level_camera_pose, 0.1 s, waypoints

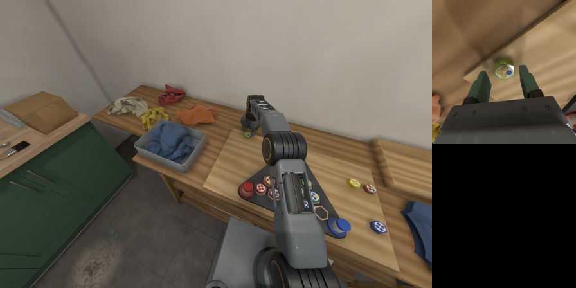R 187 582 590, 0 100 -1, 65 -1 -76, 56. Base. Camera 635, 0 76 65, 100 0 0
R547646398500600499565499424056 B500500500

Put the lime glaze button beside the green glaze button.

R547649398
